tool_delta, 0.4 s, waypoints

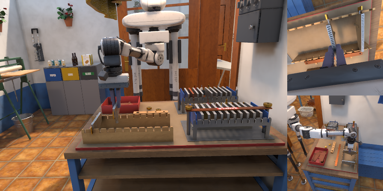R -121 245 715, 0 100 0, -100 0 3, 8. Base. Camera 391, -1 29 96, 100 5 0

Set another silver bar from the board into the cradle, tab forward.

R461439442499500448492 B499500500
